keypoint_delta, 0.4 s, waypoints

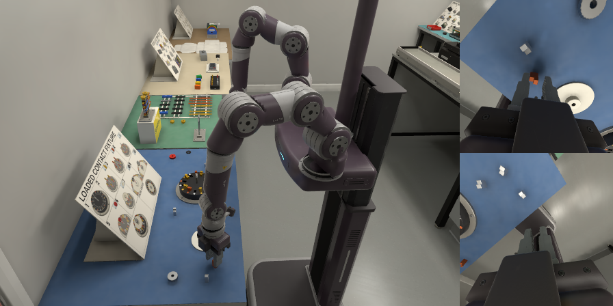R 35 755 1228, 1 100 0, 47 0 88, 14. L -48 843 660, -1 100 0, -70 -1 72, 26. Base. Camera 877, 0 56 83, 100 0 0

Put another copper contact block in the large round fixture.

R499501500501499500501499500 L500500500518500481481499518 B500500500
